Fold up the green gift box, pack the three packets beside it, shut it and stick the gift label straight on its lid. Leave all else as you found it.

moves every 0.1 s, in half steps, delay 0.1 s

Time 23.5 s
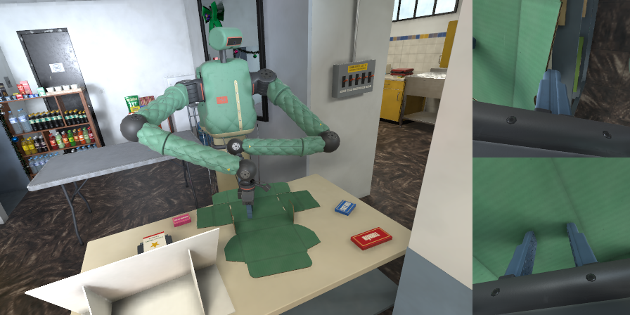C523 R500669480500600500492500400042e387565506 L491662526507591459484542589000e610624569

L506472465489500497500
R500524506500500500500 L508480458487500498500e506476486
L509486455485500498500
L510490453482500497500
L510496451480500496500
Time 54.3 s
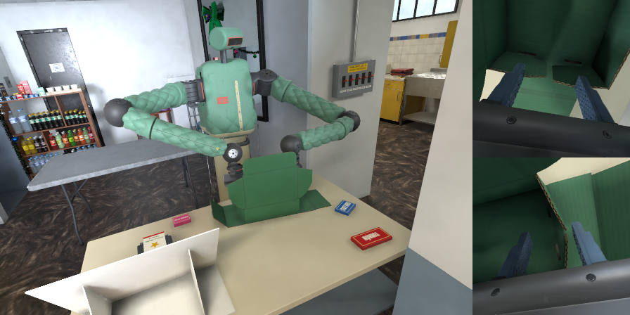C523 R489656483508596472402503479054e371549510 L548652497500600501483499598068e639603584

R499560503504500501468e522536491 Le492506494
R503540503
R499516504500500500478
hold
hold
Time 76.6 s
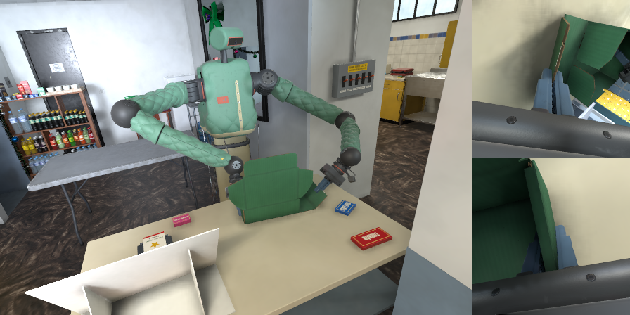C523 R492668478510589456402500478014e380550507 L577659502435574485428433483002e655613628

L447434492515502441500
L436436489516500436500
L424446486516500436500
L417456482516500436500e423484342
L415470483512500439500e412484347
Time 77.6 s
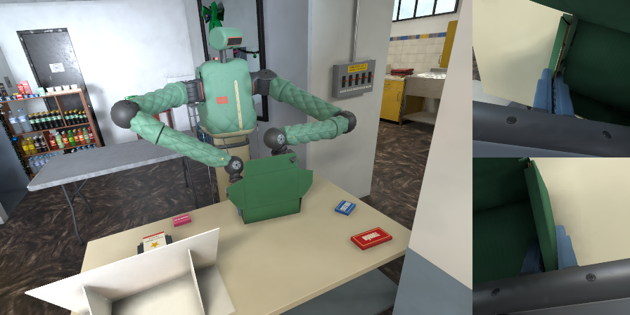C523 R492668478510589456402500478014e381550506 L547639495534594508409535479002e627598568

L535510510493500530500
L572514517485500559500
L593528523482500575500
L593544523482500581519
L566540517486498561500
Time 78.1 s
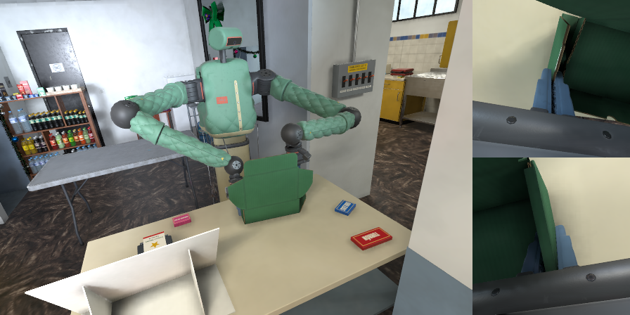C523 R492668478510589456402500478014e381550506 L558640497504600501403504478003e643599587

L530524507493498530500
L509484503e511490513
L512448505
L533446511497500509500
L557478514495500525500
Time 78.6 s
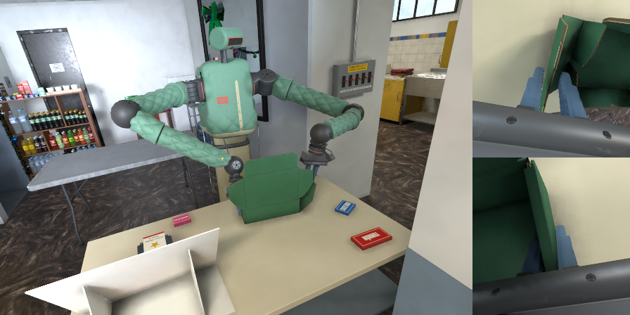C523 R492668478510589456402500478014e380550506 L569639500476597494406475478022e655597609

L559516513493500538500
L536542508489500545500
L510556499488500550500
L487562493490500547500
L481558491491498538500
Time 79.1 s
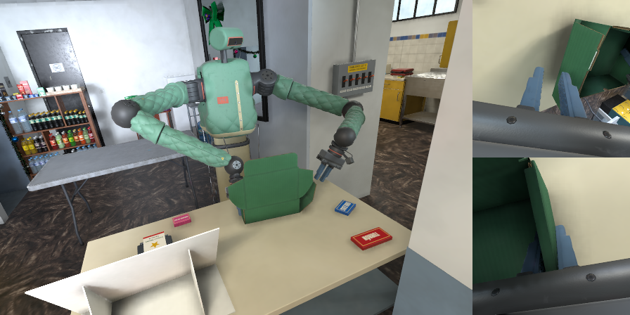C523 R492668478510589456402500478014e380550507 L579646501444582488420443482022e660600625

L481542493493498525500
L487524498494500514500
L492508501498500507500
hold
hold
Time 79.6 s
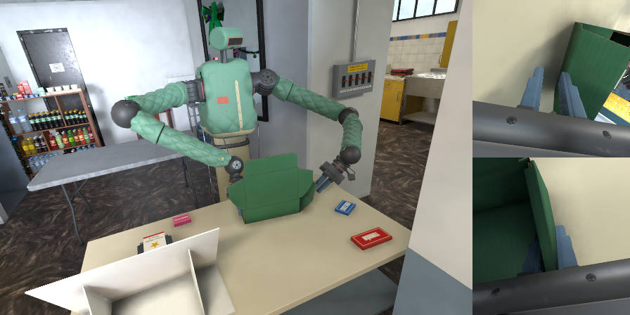C523 R492668478510589455402500478014e380550506 L576657500428567483435426485022e656610629

L496498501500500500506
L475506495498500507500
L455514491496500514511e476534478
L449508491496502514500
L453494492496500514507
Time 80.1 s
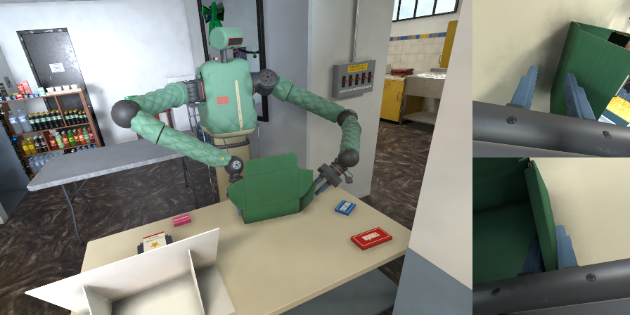C523 R492668478510589456402500478014e380550506 L571659499424563482439422486036e654613627

L458484492497500511500
L458478494498500507503
L458474492500500500500
L458470492502500493500
L456472493504500480500
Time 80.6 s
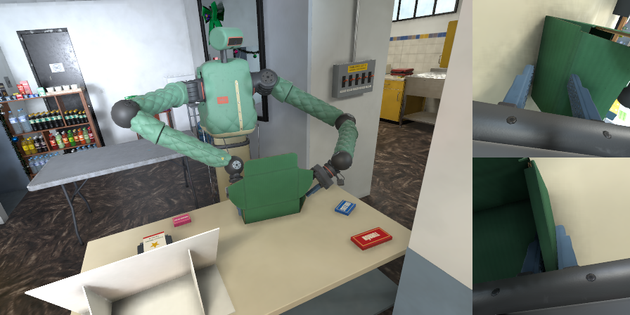C523 R492668478510589456402500478014e380550506 L559654496420556482445417487046e651617622

L453478492506500467503
L451488492511500455500
L456496493512500446503
L464504492514500443500
L473508496514500443504
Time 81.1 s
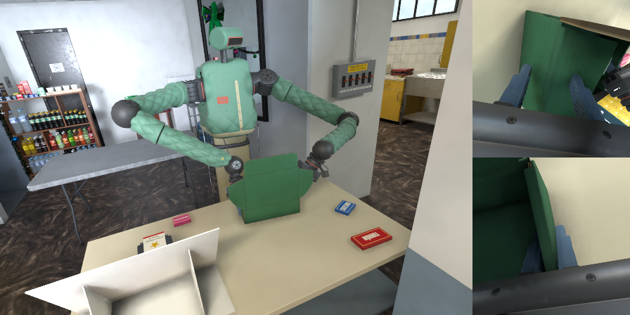C523 R492668478510589456402500478014e380550506 L548651493443581487421441482052e648610607

L480508498512502444500
L487508500510500446500e455476411
L492510501503498449500e459478423
L497514499494500454500
L501524497484500469500
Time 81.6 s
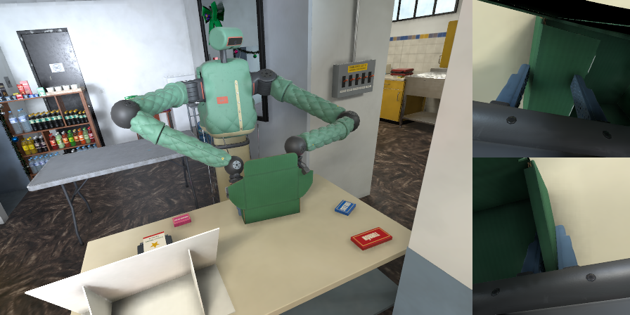C523 R492668478510589456402500478014e381550506 L544654492493600493403492478056e638603582

L503532497474498483491
L508538498470500491500
L508536498470500493484
L504532499471500494500
L502528499473502494490
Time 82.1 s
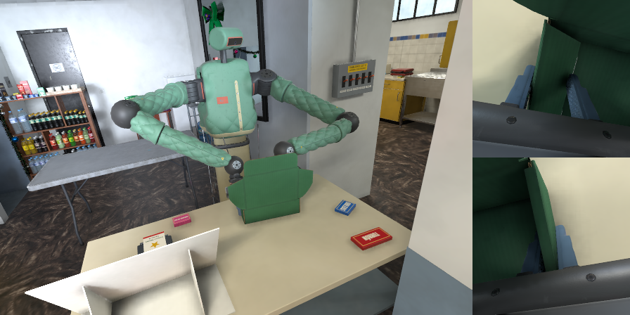C523 R492668478510589455402500478014e380550506 L546661491507596472403501477042e639606586

L506518498477500495500
L502516499482500497489
L504510501489500497500
L503508503496500499490
L505504503500500500490e502496499
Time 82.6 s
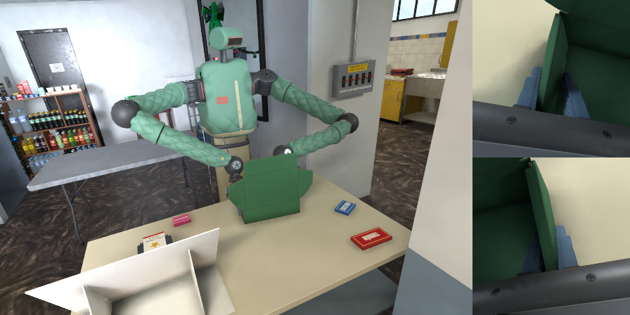C523 R492668478510589455402500478014e381550506 L548664490511588454402501478026e642608592

L505500503500500500490
L505496503
L505494503500500500491
L505494503502500499491
L503496503502500499493
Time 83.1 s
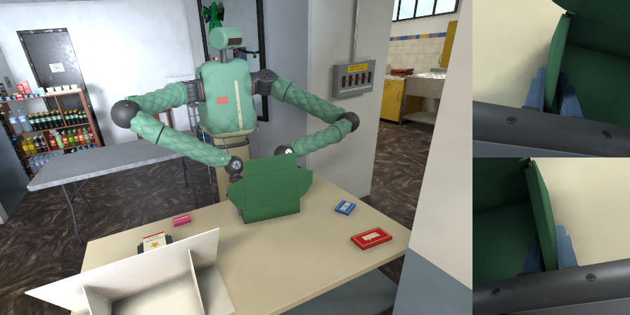C523 R492668478510589455402500479014e380550506 L549664490510588454402500478014e643607593

hold
hold
hold
hold
L500498500500500500490
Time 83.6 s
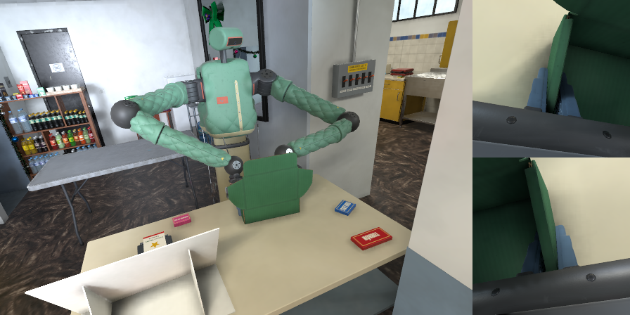C523 R492668478510589456402500478014e380550506 L550664491510588454402500478011e643607593

hold
L498496501500500500496
hold
hold
hold
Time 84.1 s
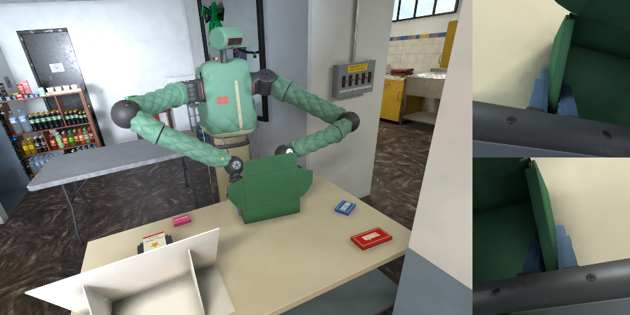C523 R492668478510589456402500478014e380550506 L550664491511588454402500478009e643607593

L496496501500500500504
hold
hold
hold
L496494501500500500510
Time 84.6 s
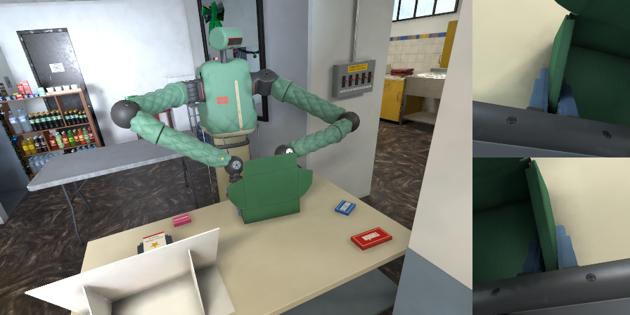C523 R492668478510589456402500478014e380550506 L550664491511588454402501478009e643607593

L496492501500500500495
L499492503500498500481
hold
L501496502500500500500
hold
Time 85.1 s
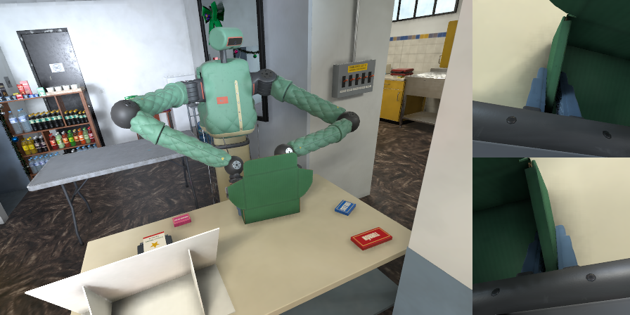C523 R492668478510589456402500478014e381550506 L550663491511588454403500477011e643607593

hold
hold
hold
hold
hold
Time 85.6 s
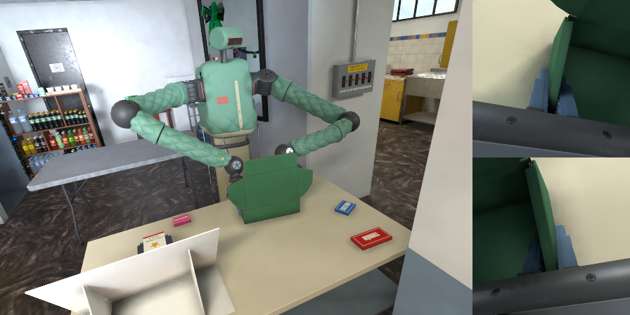C523 R492668478510589456402500478014e380550506 L550663491511588454402501478009e643606593

hold
hold
hold
L496512501
L496528501
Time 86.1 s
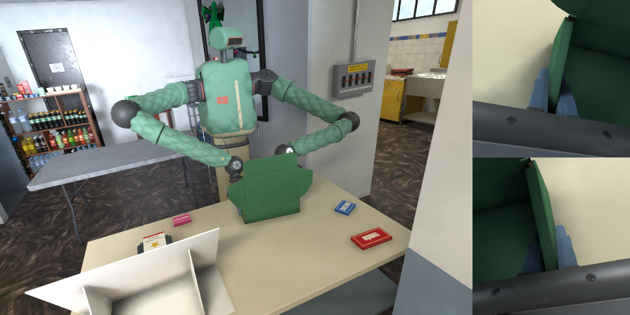C523 R492668478510589456402500478014e380550506 L550663491511588454402501478009e643606593

L497532503
L497540503
L497544503
R498512501 L497546503
R498516501 L497546503
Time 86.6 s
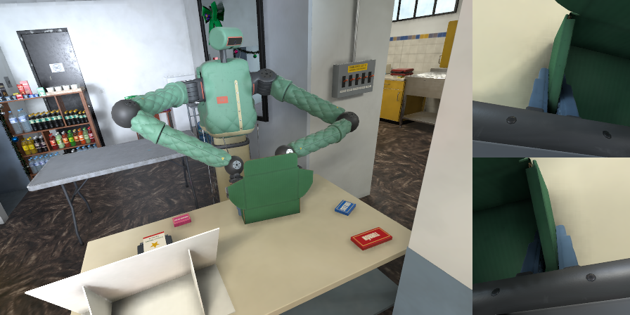C523 R492668478510589456402500479015e381550506 L550665491511587453402500478009e643608594

R498522501e508518498 L498544501
R498528501e510520497 L498546501
R498532501 L498546501502500499510
R498532501 L498546501502500499505
L498542501
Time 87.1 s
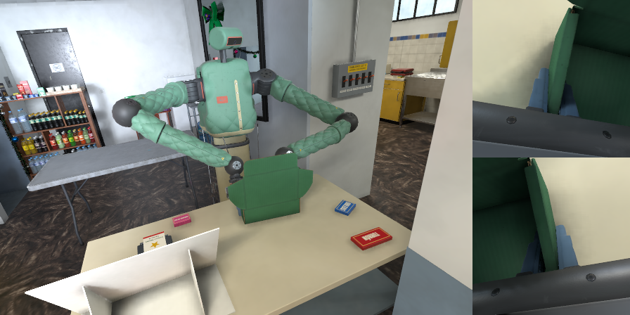C523 R492668478510590457402500479015e382550506 L550667491511588454402501478013e642609594

R497530499493500498500
L501532497493498498500
R499524498 L501528497
R499518498 L501522497
R499512498 L501516496
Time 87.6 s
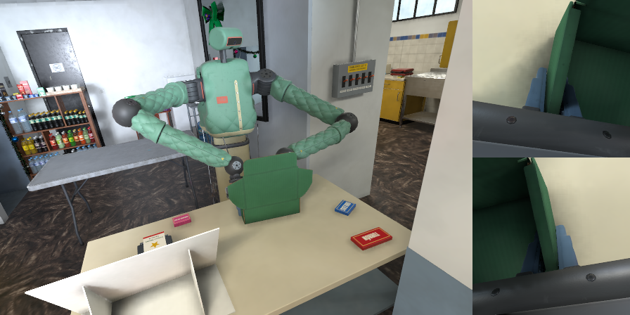C523 R492668478510590457402500479015e382550506 L550668491509590457402499478014e642609593

R499508498 L501510496
hold
R498508501
L501512497
hold
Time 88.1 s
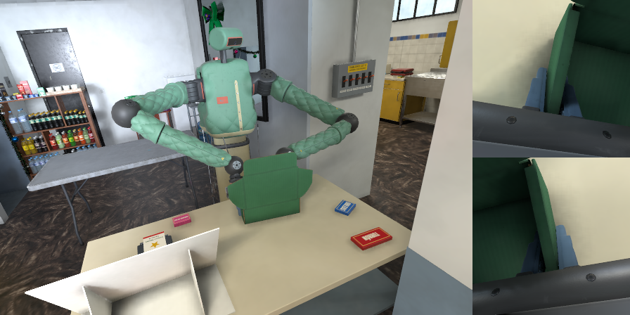C523 R492668478510589456402500479015e381550506 L550668491509589456402500478014e642609594

hold
R500490506496500499511 L497492505497498497511e500494494
R498464515496500499513 L494466514497498497513
R494422535e485460507 L489422533
R483392552497500499511e473434513 L493390552497504499506
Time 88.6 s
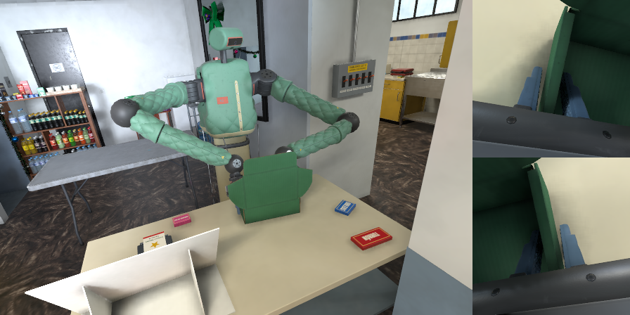C523 R492665479510589456402500479027e380548507 L549665492511589455403501478027e643607593

R456396547503496501500e447430523 L524390557501516497500
R426420532509494503518e423442535 L560410550507530496509
R397460505516492505500e407460544 L592442525511542494500
R379490482521490506519e405476551 L611468499513552494508
R370502474523490505500e404484555 L609480459513558494500
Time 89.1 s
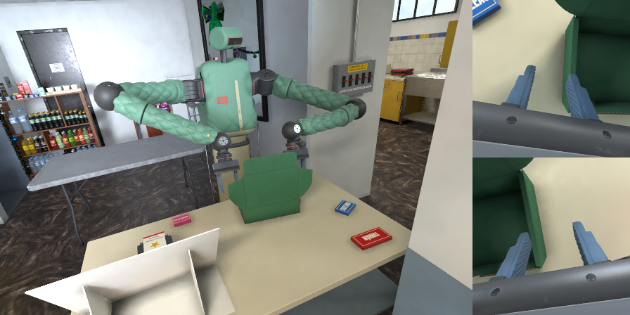C523 R477642488510591461403499475056e361530515 L561641504504590457400504499042e657590606

R366504475523490507518e407496557 L595480424513558494508
R366502475523490507500e400540561 L576480401513556494500
R367508479521490506506e399568565 L562484390512554492508
R379534482516494503500 L549486388512552492500
R396558483509496503500 L544488386510554493508
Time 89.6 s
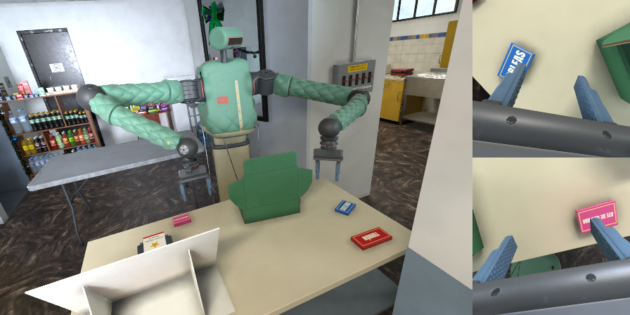C523 R442644480507598481406500465099e331535534 L585636483489595470414506550066e660579606

R427560487e472552519 L540494382510554493500
R454546494e483552512 L538504381510552493508
R479524498e496530501 L533518387510552493500
R494506502 L534538395510550491500
L537564411506538492500
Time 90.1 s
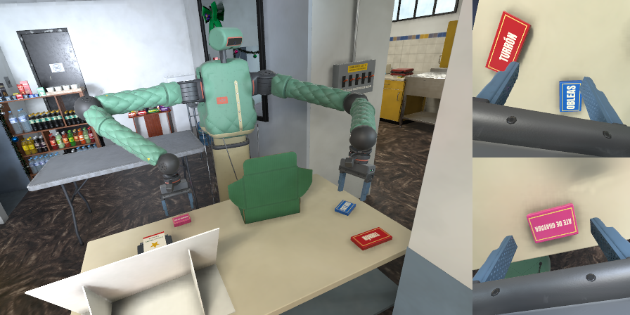C523 R424657477506599486407501463099e321546542 L597637450484598489450502587082e644579578

L541586430503522495500
L538580454
L527552473
L515528489
Le471502474
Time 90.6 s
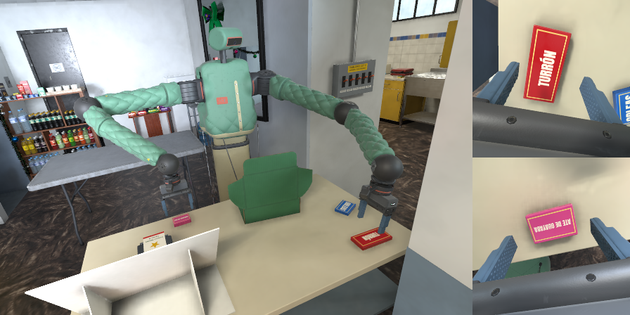C523 R424657477506599486407500463099e321546542 L606655431485599495468499595082e626585561

L503500503499500498500
hold
hold
hold
hold
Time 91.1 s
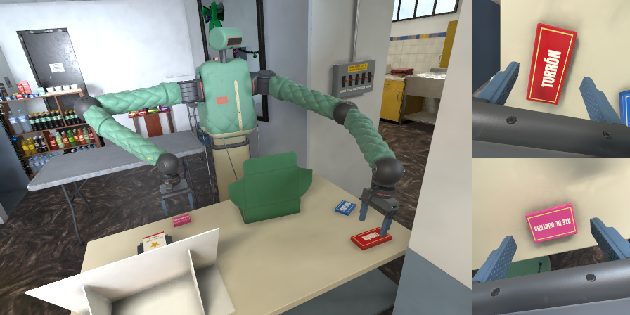C523 R423657477506599485407500464099e321546542 L606656431486599495468500595082e626584560

L502498506
hold
hold
hold
R500518500500498500500 L506518505500498500500
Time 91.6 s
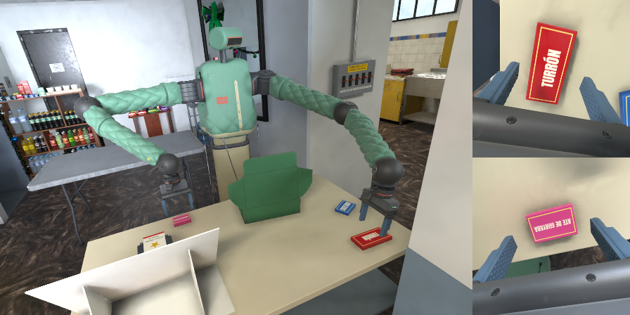C523 R424657477506599485407500464099e321546542 L607657431486599495468500595082e626584561

R499538498500496500500 L510538505500496500500
R500548500500496500500 L508548504500496500500
R503542501 L503542501
R501532502 L501532504
R501520504500498500468e522510478 L502522506498498501470
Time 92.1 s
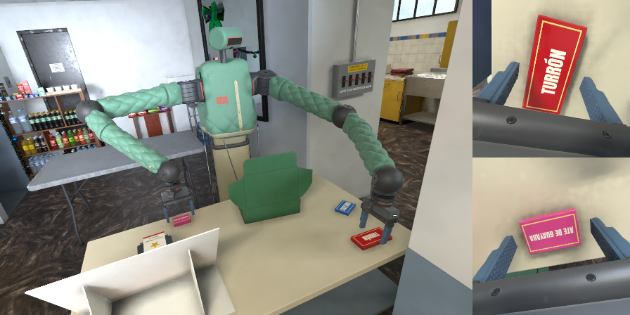C523 R424667476507599486408501461099e324551540 L608667431486599495466500594082e623590560

R500510506 L501508504
R501500504 L501500504500500500500
hold
hold
hold
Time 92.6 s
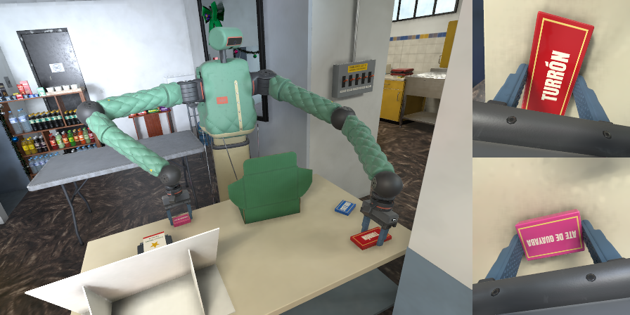C523 R423670476507599486408501461074e324551539 L608670432486599495465500594060e623591560

R501496502 L501494502
R501484502500500500490 L501484502500500500490
R501468502 L501468502
R501448504 L501446504
R501436504 L501434504
R501456504 L499456504
